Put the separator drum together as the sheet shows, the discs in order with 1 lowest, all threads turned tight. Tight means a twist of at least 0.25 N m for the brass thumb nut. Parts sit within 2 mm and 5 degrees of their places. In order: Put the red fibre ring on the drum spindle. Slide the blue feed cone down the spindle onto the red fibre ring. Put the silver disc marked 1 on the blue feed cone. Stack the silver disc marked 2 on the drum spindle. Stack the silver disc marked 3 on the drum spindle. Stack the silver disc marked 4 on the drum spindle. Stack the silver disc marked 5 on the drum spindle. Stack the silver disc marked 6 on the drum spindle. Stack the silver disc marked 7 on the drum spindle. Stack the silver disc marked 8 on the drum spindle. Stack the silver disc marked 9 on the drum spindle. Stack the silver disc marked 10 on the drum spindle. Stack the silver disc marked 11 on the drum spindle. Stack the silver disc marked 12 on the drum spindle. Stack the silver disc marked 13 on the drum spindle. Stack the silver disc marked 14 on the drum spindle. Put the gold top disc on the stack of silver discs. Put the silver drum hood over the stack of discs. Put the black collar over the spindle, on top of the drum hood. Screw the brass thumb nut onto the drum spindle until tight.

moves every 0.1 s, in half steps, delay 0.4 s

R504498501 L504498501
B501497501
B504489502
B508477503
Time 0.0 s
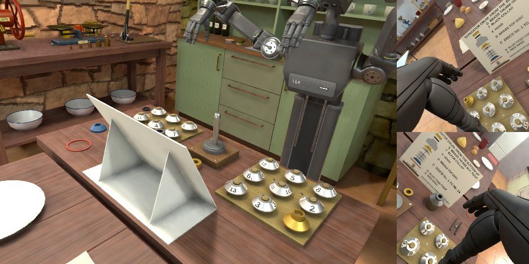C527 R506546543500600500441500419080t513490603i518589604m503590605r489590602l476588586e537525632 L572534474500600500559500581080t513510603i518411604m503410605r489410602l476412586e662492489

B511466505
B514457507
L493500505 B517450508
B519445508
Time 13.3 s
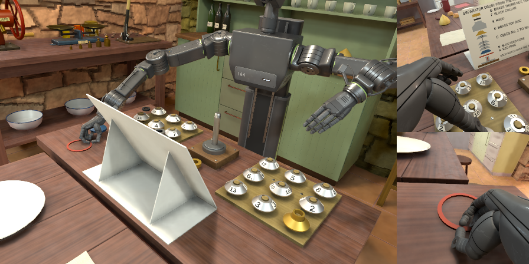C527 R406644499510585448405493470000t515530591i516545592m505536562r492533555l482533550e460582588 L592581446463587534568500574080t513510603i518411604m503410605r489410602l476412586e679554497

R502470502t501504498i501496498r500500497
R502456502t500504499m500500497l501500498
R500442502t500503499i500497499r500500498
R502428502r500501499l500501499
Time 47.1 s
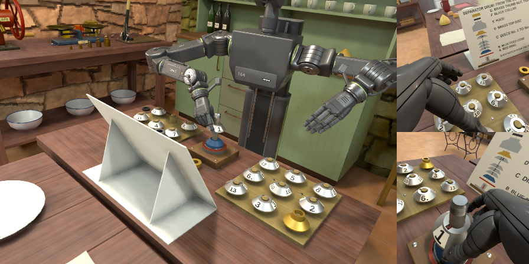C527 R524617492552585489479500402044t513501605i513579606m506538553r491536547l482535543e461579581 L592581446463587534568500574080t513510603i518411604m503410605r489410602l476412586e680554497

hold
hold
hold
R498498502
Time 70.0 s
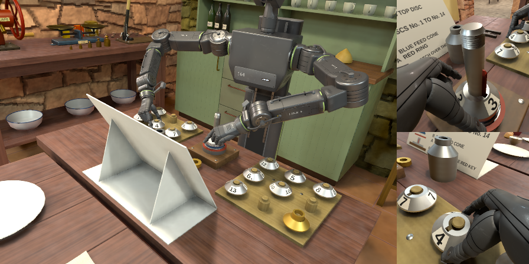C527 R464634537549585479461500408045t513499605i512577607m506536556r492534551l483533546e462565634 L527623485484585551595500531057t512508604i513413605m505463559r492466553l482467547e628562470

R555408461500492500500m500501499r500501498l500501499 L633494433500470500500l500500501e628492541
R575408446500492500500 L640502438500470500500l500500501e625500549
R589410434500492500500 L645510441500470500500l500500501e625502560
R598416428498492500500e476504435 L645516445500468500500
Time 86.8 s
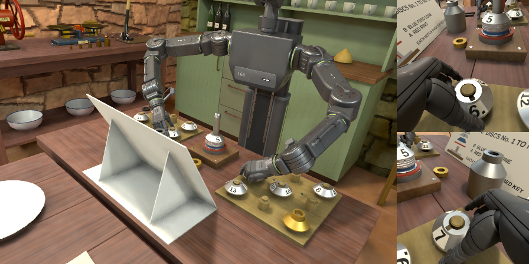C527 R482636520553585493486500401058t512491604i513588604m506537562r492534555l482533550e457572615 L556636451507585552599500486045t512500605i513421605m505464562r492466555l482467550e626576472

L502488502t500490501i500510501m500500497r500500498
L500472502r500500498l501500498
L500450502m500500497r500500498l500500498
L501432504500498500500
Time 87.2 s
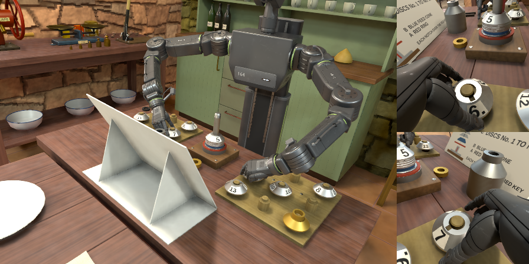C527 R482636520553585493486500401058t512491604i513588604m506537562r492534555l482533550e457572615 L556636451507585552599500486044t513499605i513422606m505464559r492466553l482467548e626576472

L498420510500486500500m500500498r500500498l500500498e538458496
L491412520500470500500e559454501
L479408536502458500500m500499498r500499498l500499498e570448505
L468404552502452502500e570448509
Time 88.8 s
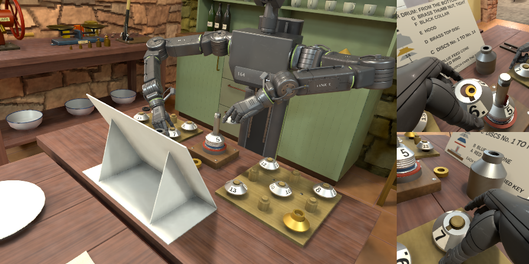C527 R482636520553585493486500401058t512491604i513588604m506537562r492534555l482533550e457572615 L535595479473586544585499553045t512499605i513422606m505463553r491465547l482465543e640544473

L494530511
hold
hold
hold
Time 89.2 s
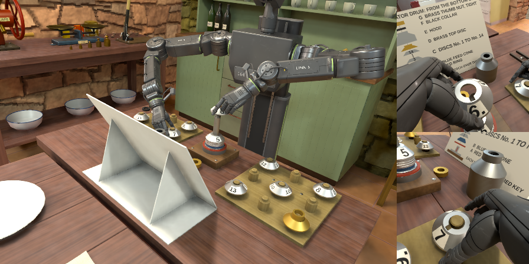C527 R482636520553585493486500401058t512491604i513588604m506537562r492534555l482533550e457572615 L527597490463585537570499571045t512499605i513422606m505463553r491465547l482465543e631543472

L502500500
Lt501490501r500499499
hold
hold
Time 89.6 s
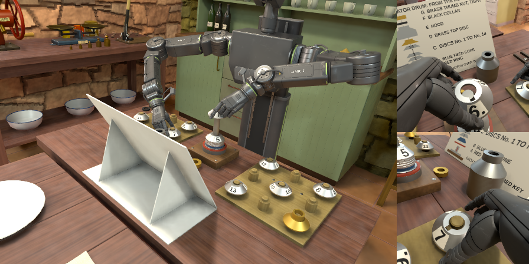C527 R482636520553585493486500401058t512491604i513588604m506537562r492534555l482533550e457572615 L526600491461585536568500573045t512499605i513422606m505463553r491465547l482465543e630545471

hold
L504500499
hold
hold
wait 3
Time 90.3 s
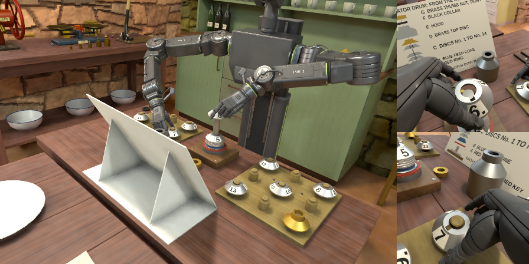C527 R482636520553585493486500401058t512491604i513588604m506537562r492534555l482533550e457572615 L526600490461585536568500573045t513499605i513422606m505463553r491464547l482465543e630546471

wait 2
L500500502
L500504502
L500510502
L502516502
L502524502
L504534501
L504552499
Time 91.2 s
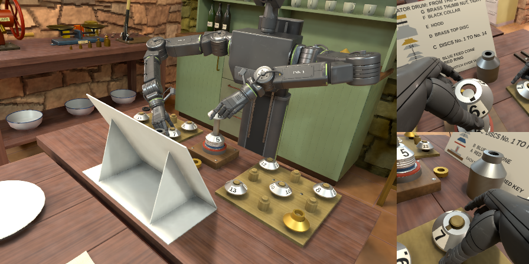C527 R482636520553585493486500401058t512491604i513588604m506537562r492534555l482533550e457572615 L526601490461585536568500573045t513499605i513422606m505463553r491464547l482465543e630546471

L502572500e487548496
L502586502e487556494
L502588502e486560498
L502570502e488552500
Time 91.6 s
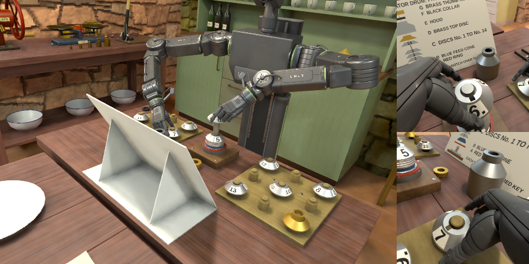C527 R482636520553585493486500401058t512491604i513588604m506537562r492534555l482533550e457572615 L526606490461585536568500573045t513499605i513422606m505463553r491464547l482465543e630550471

L502550502e496534499
hold
L502512502
hold
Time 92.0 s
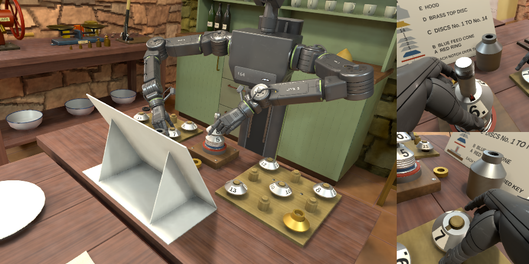C527 R482636520553585493486500401058t512491604i513588604m506537562r492534555l482533550e457572615 L526620490461585536568500573045t513499605i513422606m505463553r491464547l482465543e628558470

hold
hold
hold
hold
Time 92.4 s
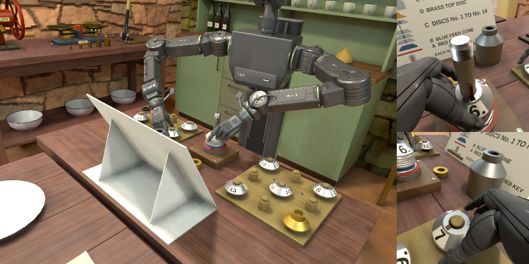C527 R482636520553585493486500401058t512491604i513588604m506537562r492534555l482533550e457572615 L526622490461585536568500573045t513499605i513422606m505463553r491464547l482465543e628561470

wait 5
R504498501t500505501i500495501 L502500502t500491500i500508500
R506500501t500510501i500489501 Lt500497500i500503500
Rt500509501i500492501 Lt500501500i500499500
R506498499t500506501i500494501m500500499r500500499 Lt500501500
Rt500509501i500491501m500500497r500500497l500500498 L502500500t500502500i500499500
Rt500511501i500488501l501500498 Lt500502500i500498500
Rm500500497 L511496492t500503500i500497500
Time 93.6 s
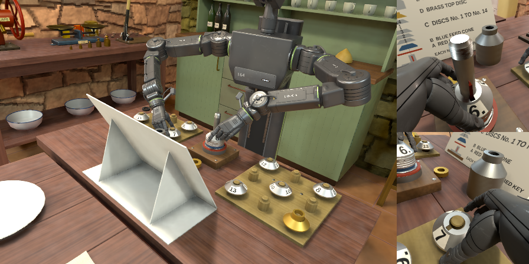C527 R483636520553585493486500401047t513498605i513580605m506537562r492534555l482533550e457572615 L526623490461585536568500573045t513500605i513421606m505463553r491464547l482465543e628561470

Rt501511501m500500497r500500498l501501498 L520490485t500504499i500496499m500501503r500501502l500500501
R502488502i501489501r500500498l500500498 L531474475t500504499i500497499m500500505r500501503l501502503
R502474502m500500497r500500498l500500498 L540462468t500504499i500496499m500500505r500503504l500502504
R502450502r500500498l500500498 L554458459500498500500m500500505r500501505l500501502
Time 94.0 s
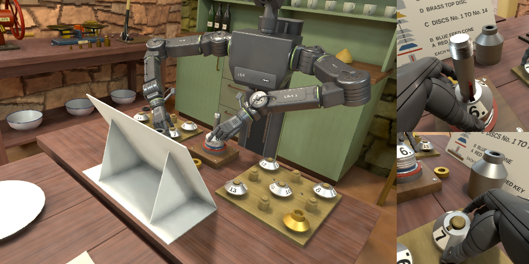C527 R483636519553585493486500401044t512500605i513578606m506537560r492533553l482533548e457572615 L527623490461585536568500573050t512503605i512418606m505463553r491464547l482465543e628561470

R504430499 L571462451t500502500i500496499m500500504l500500501
R513414494500502500500m500500498r500500498l500501498 L594474439500496500500m500500504r500499503l500500501e591460528
R526402486500504500500 L610484428m500500502r500500502e605464538
R548396470500504500500 L622494424500496500500r500500502l500500501e613480547
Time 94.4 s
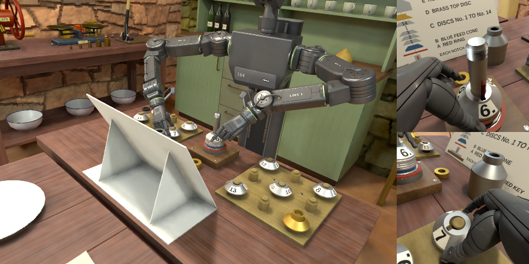C527 R483634520553585493486500401044t513500605i513578606m506537556r492533551l482533546e457571616 L531619486461585536568500573056t512508604i512415605m505463558r492466551l482467546e635557471

R566392457500504500500m500501499r500501499l500501499 L626500424l501500501e618504557
R585394446500504500500 L628506424500496500500l501500501e611526562
R594400439500506500500 L630512423500496500500l500500501e603536567
R603410435500506500500 L630516425l500500502
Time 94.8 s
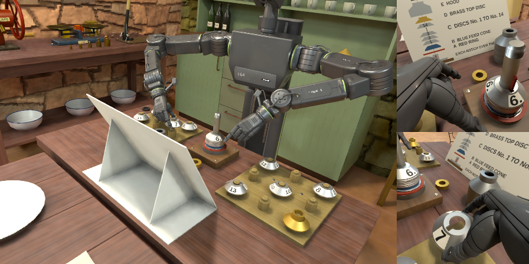C527 R486619518553585492485500401044t513500605i513578606m506537554r492533549l482534544e457567617 L548615475460585535567500575058t512509604i512413604m505463562r492466555l482467548e651551476

R609420431500506500500m500500499r499501499 L630518425500498500500
R614432428498506500500 L628520426500498500500
R616448425498506500500e516482370 L628522427498496500500
R607474433498506498500 L628526427
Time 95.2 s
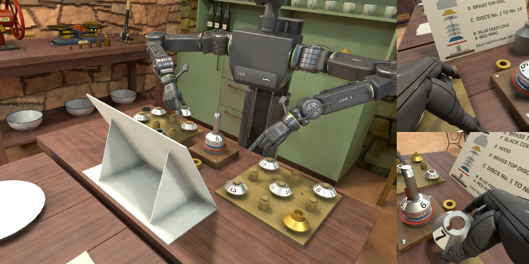C527 R498605509552585491483501401045t513500605i513578606m506538553r492534548l482535543e455563606 L565616464460585535565500576058t512509604i512413604m505463562r492466555l482467549e668556486

R591500445 L626530428
R559526465 L625538430500498500500
R532540483 L619544433500496500500
R512534496500502500500 L603552444
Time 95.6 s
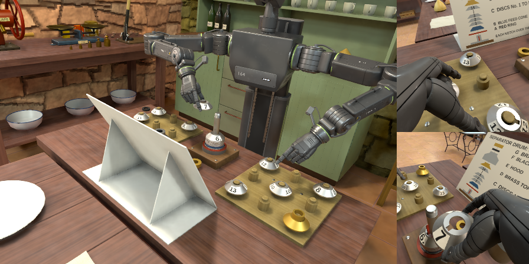C527 R515595498551585490480500402045t513500605i513578606m506538552r491535547l482535543e457561587 L585620451459585534564500577058t512509604i512413604m505463562r492466555l482467550e677559495

L580556455
L550554472498498498500
L524548486
L510532496
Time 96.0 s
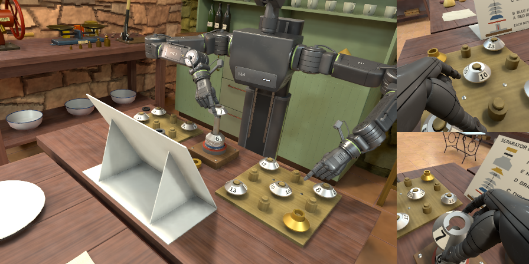C527 R525599491552585489478500402045t513500605i513578606m506538552r491535547l482535543e459564579 L606627439458584534562499578058t512509604i512413604m505463562r492466555l482467550e679560497

hold
hold
hold
hold
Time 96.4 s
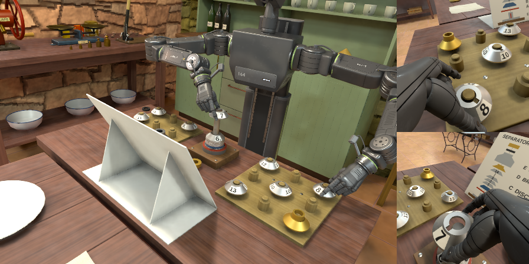C527 R525600491552585489478500402045t513500605i513578606m506538552r491535547l482535543e459565578 L613635435458584533561500579058t512509604i512413604m505463562r492466555l482467550e677562494

hold
hold
R498500502 L496498503
R496500503 L497496505
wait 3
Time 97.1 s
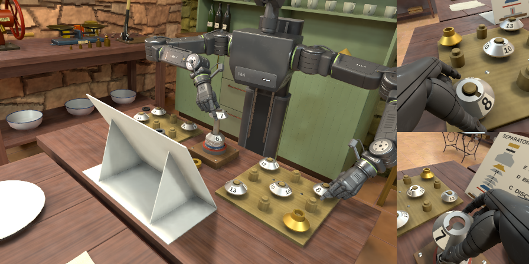C527 R525600491552585489478500402045t513500605i513578606m506538552r491535547l482535543e459565578 L613636435458585533561500579058t512509604i512413604m505463562r492466555l482467550e677562494

L498498502
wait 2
R499500504
R499504504
R499510504
R499516504
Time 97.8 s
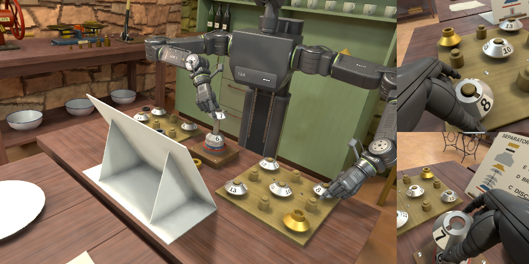C527 R524600491552585489478501402045t513500605i513578606m506538552r491535547l482535543e459565579 L612636435458585533561500579058t512509604i512413604m505463562r492466555l482467550e677562494

R499524504
R499532504
R498550502
R498568502
R498580502
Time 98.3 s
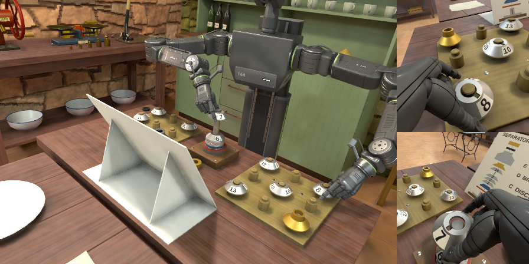C527 R524603492552585489478501402045t513500605i513578606m506538552r491535547l482535543e459566579 L612636435458585533561500579058t512509604i512413604m505463562r492466555l482467550e677562494

R499582504e508540501
R501568504e506530501
R501546504
R500526502
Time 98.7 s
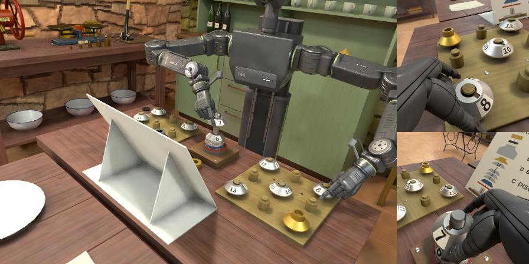C527 R524610492552585489478501402045t513500605i513578606m506538552r491535547l482535543e460571579 L612636435458585533561500579058t512509604i512413604m505463562r492466555l482467550e677562494

hold
hold
hold
hold
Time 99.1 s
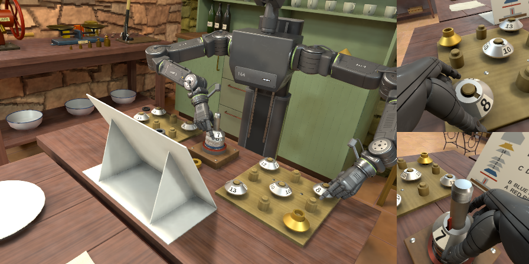C527 R524621492552585489478501402045t513500605i513578606m506538552r491535547l482535543e461575580 L612636435458585533561500579058t512509604i512413604m505463562r492466555l482467550e677562494

R499500504t501509501i500492501r500501500 L499498504t500495501i500503501
Rt500503500i500497500 L497498505500498500500t500489501i500508501
Rt500499500i500501500r500499500 Lt500488501i500512501
R500500502t500498500i500501500r500499500 L497498505t500498500i500504501
Rt500498500i500502500 Lt500496501i500504501m500500499r500500499l500500499
